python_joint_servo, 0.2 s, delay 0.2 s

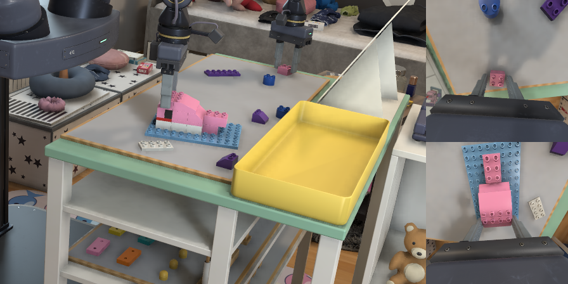R joints -23 46 -21 105 -11 34 1, 456 -165 77, 1 0 -100, 27 -96 0, 63. L joints 41 58 26 64 -46 59 -107, 547 441 30, 0 0 -100, -97 22 0, 42. Torso joints 534. Base. Camera 1007 -1461 545, -30 88 -37, 92 36 12
right.servo_j([-0.397, 0.798, -0.364, 1.834, -0.188, 0.592, 0.012])
right.gripper.move(0.063)
left.servo_j([0.717, 1.020, 0.445, 1.123, -0.806, 1.025, -1.871])
left.gripper.move(0.042)
torso.move(0.534)
base.move(0.000, 0.000, 0.000)

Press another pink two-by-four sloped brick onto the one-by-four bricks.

right.servo_j([-0.398, 0.797, -0.364, 1.834, -0.187, 0.593, 0.012])
right.gripper.move(0.078)
left.servo_j([0.718, 1.030, 0.446, 1.112, -0.802, 1.031, -1.878])
left.gripper.move(0.002)
